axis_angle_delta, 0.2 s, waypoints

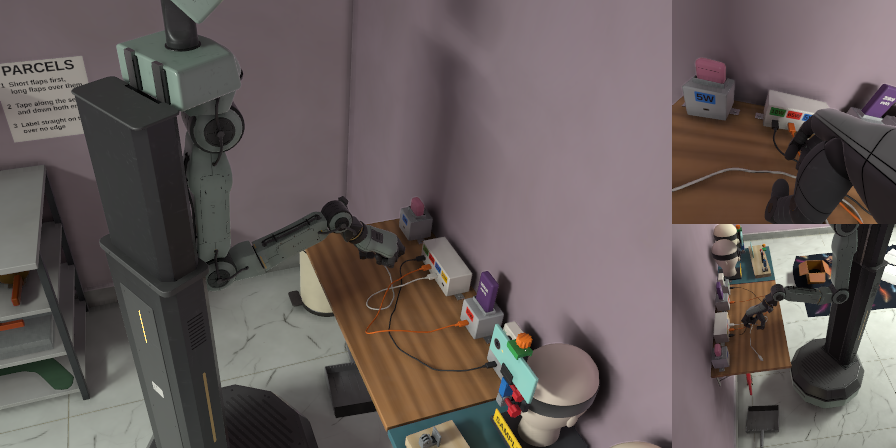R 499 -171 58, 25 17 -95, 63 -78 3, 19, tips 22 30 129, 23 83 131, 8 53 89, -13 48 79. Base. Camera -644 -1002 1244, 60 53 -60, 67 -74 2

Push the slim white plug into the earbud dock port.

position: 3.4 9.0 -0.6; rotation: 0.04 0.00 1.00 16.3; gripper: 1.9; thumb: 0.0 0.0 0.0; index: 0.0 0.0 0.0; middle: 0.0 0.0 0.0; ring: 0.0 0.0 0.0
base: 0.0 0.0 0.1
